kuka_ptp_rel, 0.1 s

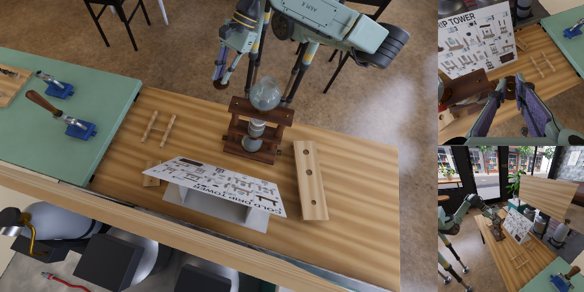R joints -51 109 50 131 82 90 -65, 602 -159 333, 54 -24 -81, -40 -92 0, 16. Torso joints 582. Base. Camera 1025 -12 843, -36 -15 -92, -31 95 -3

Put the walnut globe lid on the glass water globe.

PTP_REL {A1 -0.89, A2 1.14, A3 -2.38, A4 -2.36, A5 -1.77, A6 2.13, A7 0.60}
GRIP(8.7)
